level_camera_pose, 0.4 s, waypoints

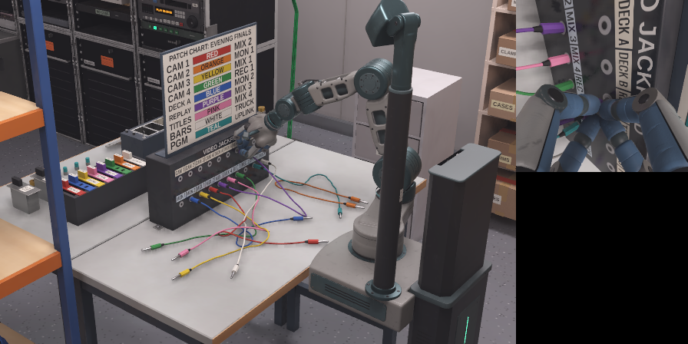R -42 988 2264, -53 71 46, 10 -49 87, 6, tips 0 -16 155, 9 0 152, 0 9 153, -14 0 155. Base. Camera 2016, 0 43 90, 100 0 0
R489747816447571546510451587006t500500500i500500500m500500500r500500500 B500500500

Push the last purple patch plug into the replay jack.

R486747818447571546510451587000t500519488i478500484m500477483r529500479
